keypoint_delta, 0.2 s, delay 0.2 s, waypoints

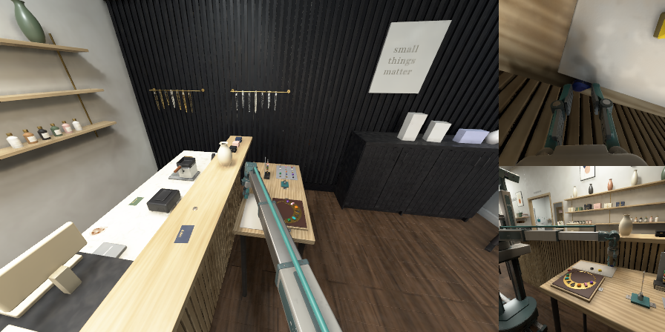R -28 772 951, -16 99 -4, 27 0 -96, 31. Camera 795, 0 49 87, 100 0 0

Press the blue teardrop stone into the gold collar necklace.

R500501500507501472492501527
